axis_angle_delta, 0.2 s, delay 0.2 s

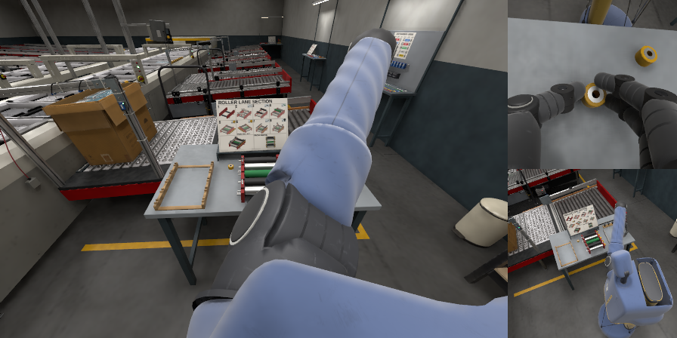R -184 -904 26, 7 67 -74, 97 13 21, 16, tips 0 -20 175, 15 11 174, -15 26 179. Base. Head -74 37. Camera 73 -95 653, 22 -77 -60, -96 -28 0

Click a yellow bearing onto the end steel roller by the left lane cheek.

position: 0.1 0.0 1.2; rotation: -0.22 0.98 0.02 0.9; gripper: 0.8; thumb: 0.0 0.3 -0.1; index: 0.0 0.6 0.2; middle: 0.0 -1.1 -0.3
base: 0.0 0.0 0.0
head: 0.1 0.0
